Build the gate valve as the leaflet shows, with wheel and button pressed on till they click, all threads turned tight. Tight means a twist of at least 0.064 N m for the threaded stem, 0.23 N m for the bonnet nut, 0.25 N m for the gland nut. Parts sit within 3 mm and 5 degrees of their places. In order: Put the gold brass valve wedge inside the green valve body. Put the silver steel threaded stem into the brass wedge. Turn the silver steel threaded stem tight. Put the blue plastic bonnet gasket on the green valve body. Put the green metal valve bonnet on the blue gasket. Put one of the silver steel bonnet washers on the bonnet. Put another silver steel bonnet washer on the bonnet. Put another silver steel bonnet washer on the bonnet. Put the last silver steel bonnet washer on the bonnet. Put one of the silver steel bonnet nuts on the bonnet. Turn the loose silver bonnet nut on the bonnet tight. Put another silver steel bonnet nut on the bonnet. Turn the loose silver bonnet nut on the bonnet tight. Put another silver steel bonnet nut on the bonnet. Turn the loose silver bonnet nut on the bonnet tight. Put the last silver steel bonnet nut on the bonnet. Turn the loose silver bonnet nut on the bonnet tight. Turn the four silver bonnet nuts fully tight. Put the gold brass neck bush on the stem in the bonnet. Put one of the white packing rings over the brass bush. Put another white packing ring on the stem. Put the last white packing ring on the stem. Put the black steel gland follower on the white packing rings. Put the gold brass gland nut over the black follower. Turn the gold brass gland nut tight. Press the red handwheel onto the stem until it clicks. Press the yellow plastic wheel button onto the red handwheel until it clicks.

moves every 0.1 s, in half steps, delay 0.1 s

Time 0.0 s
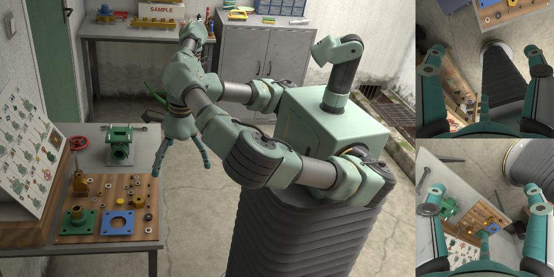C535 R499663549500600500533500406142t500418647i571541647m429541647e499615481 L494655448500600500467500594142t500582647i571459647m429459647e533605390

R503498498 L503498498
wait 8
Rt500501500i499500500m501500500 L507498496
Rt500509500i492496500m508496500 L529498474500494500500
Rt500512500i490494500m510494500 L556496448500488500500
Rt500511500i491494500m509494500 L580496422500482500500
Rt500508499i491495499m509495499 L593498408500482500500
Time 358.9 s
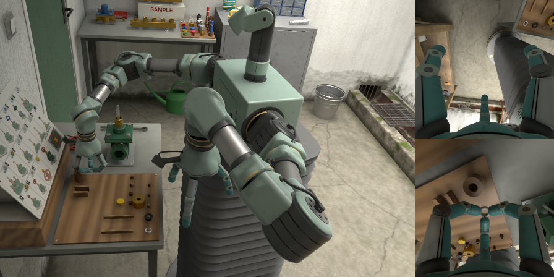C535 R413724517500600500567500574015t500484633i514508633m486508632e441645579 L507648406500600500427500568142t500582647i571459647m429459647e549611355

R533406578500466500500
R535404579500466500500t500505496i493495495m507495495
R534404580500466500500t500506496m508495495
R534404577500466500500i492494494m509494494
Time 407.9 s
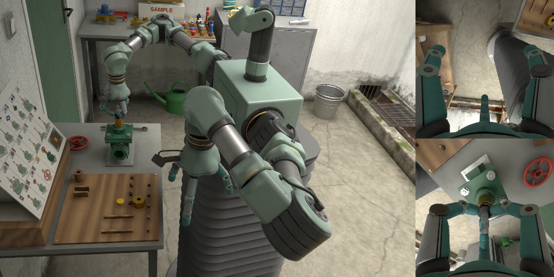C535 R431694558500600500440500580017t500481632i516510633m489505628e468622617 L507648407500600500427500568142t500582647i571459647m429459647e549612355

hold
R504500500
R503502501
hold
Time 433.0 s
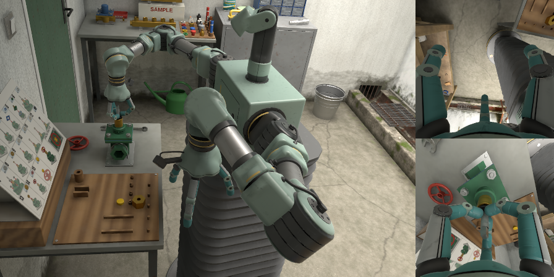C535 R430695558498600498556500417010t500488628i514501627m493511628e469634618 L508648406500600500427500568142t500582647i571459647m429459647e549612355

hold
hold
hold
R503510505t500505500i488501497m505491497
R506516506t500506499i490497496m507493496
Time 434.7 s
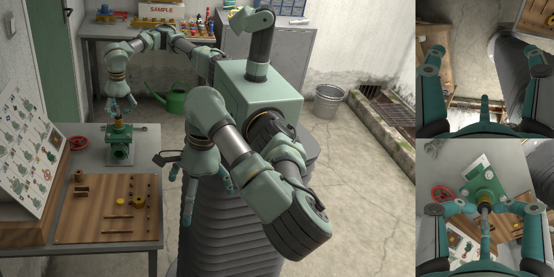C535 R431692559500600498554499416035t500475632i522511632m478514632e470633619 L507648407500600500427500568142t500582647i571459647m429459647e549612355

R503498501501484502500t500499500
R503498501501470502500
R502498499501458502500
R502498499500454500500
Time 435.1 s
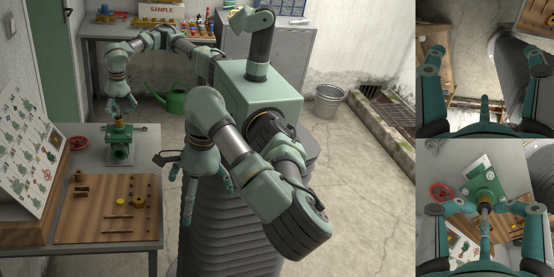C535 R431692559499600499563499423036t500474632i522513632m478514633e470632619 L507648407500600500427500568142t500582647i571459647m429459647e549612355

R502498499500454500500
R503498501500454500500
R503498501501456502500
R503498501501454502500
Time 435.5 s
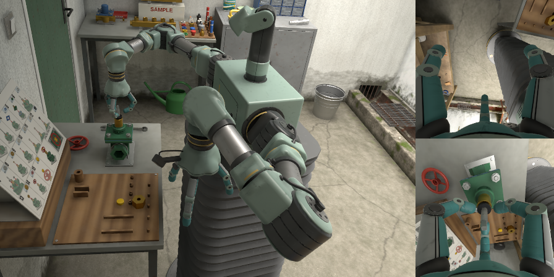C535 R431692559500600499583499444036t500474632i522513632m478513633e470632619 L507648407500600500427500568142t500582647i571459647m429459647e549612355

R503498501501454502500
R503498501500454500500
R502498499500456500500
R502496499500456500500
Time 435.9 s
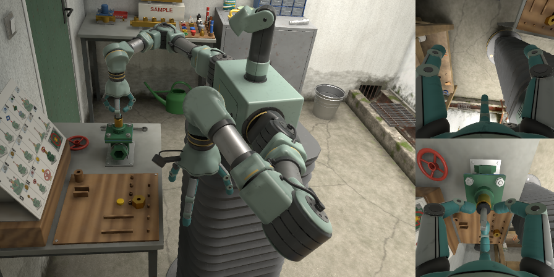C535 R431692559499600499594500466036t500474632i522513632m478513633e470632619 L507648407500600500427500568142t500582647i571459647m429459647e549612355

R502496499501456502500
R503498501499454503500
R503498501498454501500
R503498501500454500500
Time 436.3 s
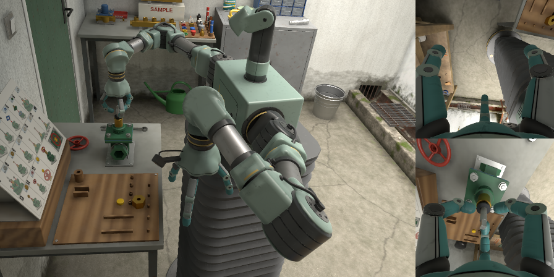C535 R431692559499600499600501497036t500474632i522513632m478513633e470631619 L507648407500600500427500568142t500582647i571459647m429459647e549612355

R500498500500456500500
R502498499501454502500e495492496
R502498499501454502500
R503496501501454502500
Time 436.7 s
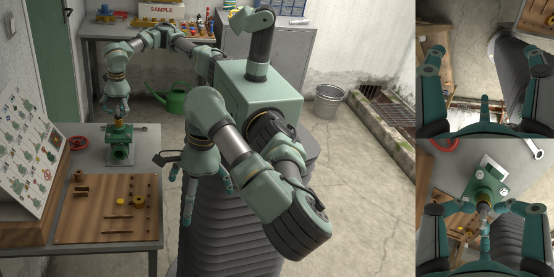C535 R431692559499600498597501525036t500474632i522513632m478513633e470630619 L507648407500600500427500568142t500582647i571459647m429459647e549611355

R503498501500456500500
R503498501498456501500
R503498501498456501500
R503498501501454502500
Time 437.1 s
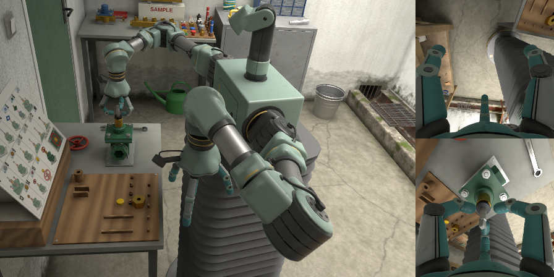C535 R431692559499600498586502551036t500474632i522513632m478513633e470630619 L507648407500600500427500568142t500582647i571459647m429459647e549611355

R503496501501454502500
R502496499501454502500
R502498499500456500500
R502492499500458500500t500504500i496498500m503497500
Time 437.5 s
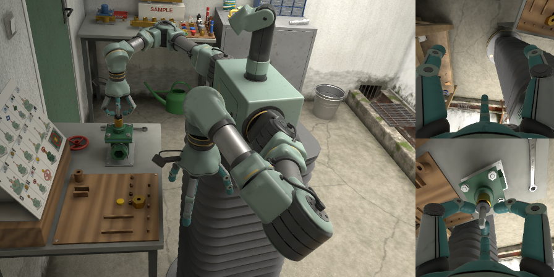C535 R431692559499600498570502571036t500474632i522513632m478513633e470629619 L507648407500600500427500568142t500582647i571459647m429459647e549611355

R503462501500470500500t500505500m504497500
R503430501500484500500i496498500m504497500
R507414496500486500500t500503500i496498500m504498500
R515424489500480500500t500503500e496466493
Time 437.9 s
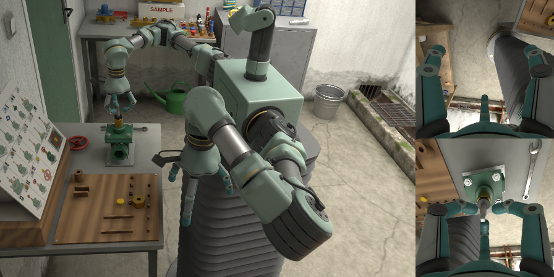C535 R431686559499600498554502584028t500478632i519511633m481511633e470627619 L507648407500600500427500568142t500582647i571459647m429459647e549611355

R521448484500468500500t500504498i492496496m508496496
R526470481501462502500t500501500i499499500m501499500
R528486480500456500500t500504498i493496496m507496496
R528496477501454502500t500499502i503501502m497501502
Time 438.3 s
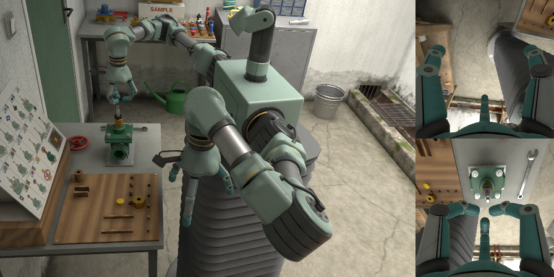C535 R433676557499600498540502592017t500482631i514508631m486508631e470623618 L508648407500600500427500568142t500582647i571459647m429459647e549612355

R527506478500454500500t500499501
R528512480500456500500
R525518484500456500500
R522522483500454500500m499501500
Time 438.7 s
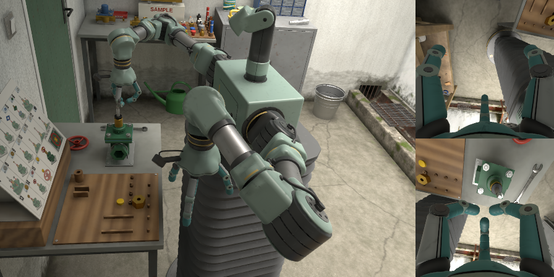C535 R439677552500600498509502600021t500481632i516509632m484509633e468622617 L507648407500600500427500568142t500582647i571459647m429459647e549611355

R519526485500454500500
R516528488500454500500
R516530491500456500500
R514530492501456502500
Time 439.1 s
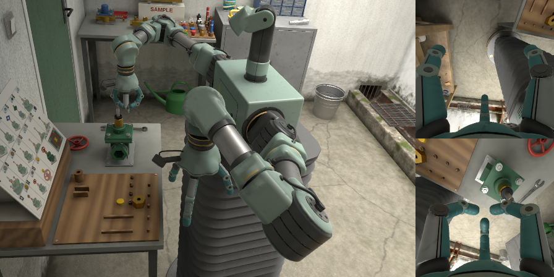C535 R441681550500600498484502599022t500481632i516509633m483509633e467623616 L507648407500600500427500568142t500582647i571459647m429459647e549612355

R513530490501456502500
R511530491501454502500
R511532491500454500500
R512530493500456500500
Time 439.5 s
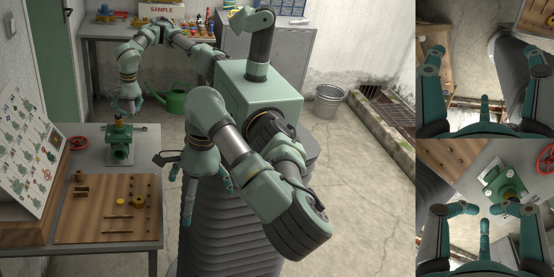C535 R443688548500600499454501589022t500481632i516509633m483510633e466625615 L507648407500600500427500568142t500582647i571459647m429459647e549612355

R509520495500470500500
hold
hold
hold
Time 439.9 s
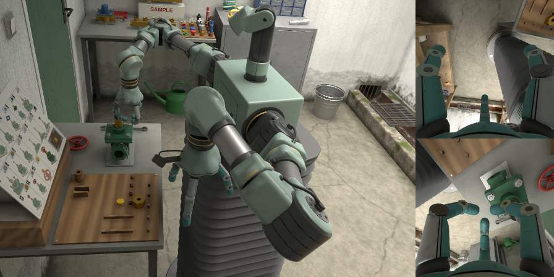C535 R444692547500600499439501580022t500481632i516509633m483510633e465626615 L507648407500600500427500568142t500582647i571459647m429459647e549612355

R504510500500486500500
R507522496500470500500e493500495
R509530495500458500500
R507530496500454500500
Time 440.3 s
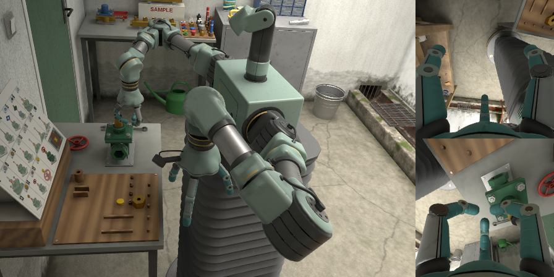C535 R445695547500600499429501570022t500481632i516509633m483510633e465626614 L507648407500600500427500568142t500582647i571459647m429459647e549611355

R504530500500454500500
R501528502500454500500
R492530507500460500500
R485534513500468500500
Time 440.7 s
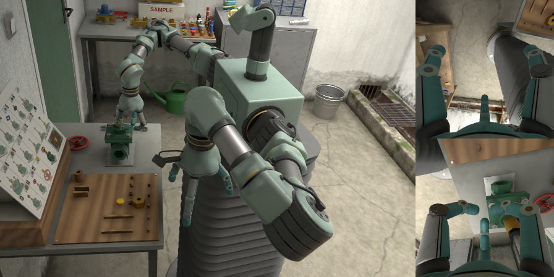C535 R445701547501600499412501547022t500481632i516509633m483510633e464628614 L507648407500600500427500568142t500582647i571459647m429459647e549611355

R480540518500480500500
R480542518
R486530512
hold
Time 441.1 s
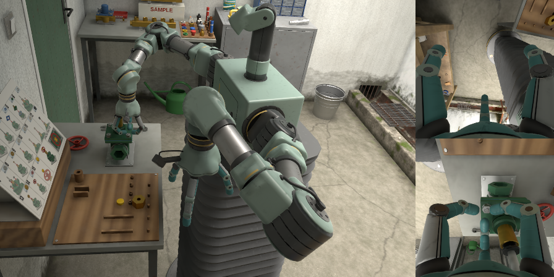C535 R441708550501600500408501539022t500481632i516509633m483510633e464631614 L507648407500600500427500568142t500582647i571459647m429459647e549611355

hold
R503498501501500502500
hold
hold
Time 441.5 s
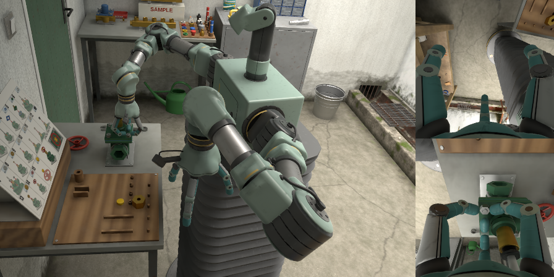C535 R441709550501600500408501539022t500481632i516509633m483510633e464631614 L507648407500600500427500568142t500582647i571459647m429459647e549611355

R503502501500504500500
R503508501500508500500
R503514501500510500500
R503514501500510500500
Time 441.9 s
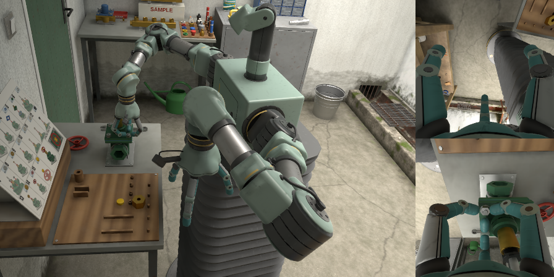C535 R441710550500600500410500543022t500481632i516509633m483510633e464632614 L507648407500600500427500568142t500582647i571459647m429459647e549611355

R502510499
hold
hold
Rt500504500i496498500m504498500
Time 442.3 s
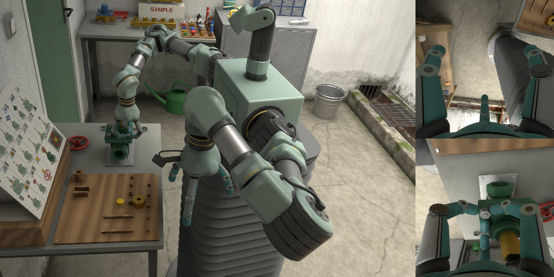C535 R441712550501600500411501545022t500481632i516509633m483510633e464632614 L507648407500600500427500568142t500582647i571459647m429459647e549611355

Rt500505500
Rt500505500i495498500m504498500
Rt500504500i495498500m504497500
Rt500504500i500500499m500500499
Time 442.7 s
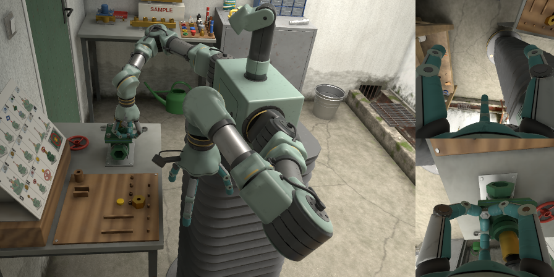C535 R441712550501600500411501545014t500486633i513508633m486508633e464632614 L507648407500600500427500568142t500582647i571459647m429459647e549611355

Rt500509493i485492488m514492488
Rt500519483i474485472m526485472
Rt500525474i467481457m532481459
R503496501500502500500t500525476i468481458m532482461
R501496502500516500500i469482460
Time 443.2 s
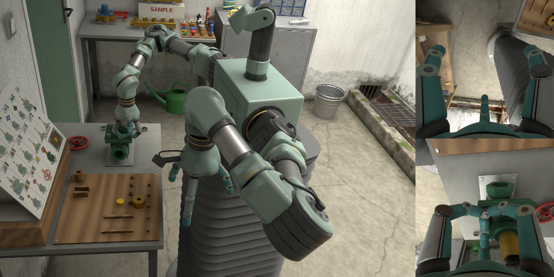C535 R441712550501600500411501545012t500488632i512507632m487507632e464632613 L507648407500600500427500568142t500582647i571459647m429459647e549611355

R501496502500530500500
R501496502500540500500
R501496502501544502500
R502496503501546502500
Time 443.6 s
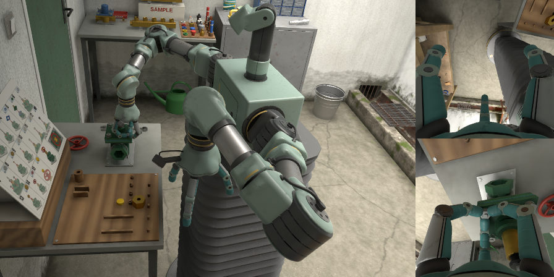C535 R441712550501600500422501562012t500488632i512507632m487507632e464633614 L508648406500600500427500568142t500582647i571459647m429459647e549611355

R502496503500544500500
R502496503500530500500
hold
hold
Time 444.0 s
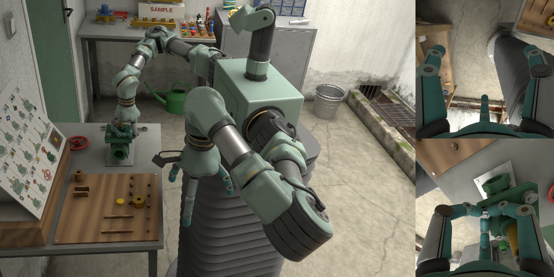C535 R441712550500600500435500576011t500488632i512507632m487507632e464634614 L507648406500600500427500568142t500582647i571459647m429459647e549611355

hold
R503498501500500500500
hold
hold
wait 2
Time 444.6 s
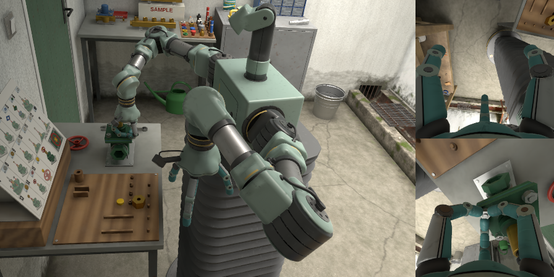C535 R441712550500600500435500576011t500488632i512507632m487507632e464634614 L507648407500600500427500568142t500582647i571459647m429459647e549611355

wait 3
Rt500523477i469482461m532483463
Rt500513490i481489484m519490485
Rt500499500i499500500m501500500
Rt500498500i501501500m499501500
Rt500497500i502502500m498501500
Rt500496500i503502500m497502500
